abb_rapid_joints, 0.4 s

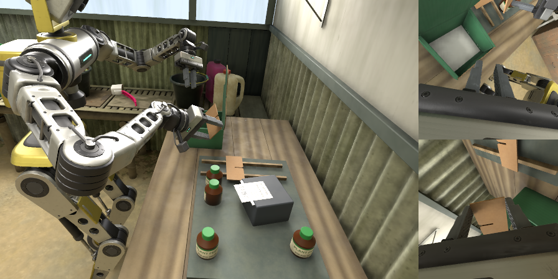R joints 68 53 -88 125 12 -49 7, 498 -96 163, 80 41 -45, -55 19 -81, 59. L joints 44 50 -25 107 -82 91 -9, 433 179 217, 7 -67 -74, -81 -48 35, 22. Torso joints 407. Base. Camera 403 -837 581, 10 85 -52, 100 -8 5
T_ROB_R: MoveAbsJ [68.0,53.2,-87.9,125.5,11.8,-48.8,6.6], vmax, fine, tool0;
T_ROB_R: g_MoveTo 59.3;
T_ROB_L: MoveAbsJ [44.1,49.8,-25.2,107.0,-81.8,90.5,-9.1], vmax, fine, tool0;
T_ROB_L: g_MoveTo 21.9;
Set_torso [406.9];
Set_base [0.0,0.0,0.0];

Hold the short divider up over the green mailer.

T_ROB_R: MoveAbsJ [70.2,36.4,-93.8,122.3,2.4,-52.2,-2.8], vmax, fine, tool0;
T_ROB_R: g_MoveTo 56.0;
T_ROB_L: MoveAbsJ [44.0,49.8,-25.2,107.0,-81.8,90.5,-9.1], vmax, fine, tool0;
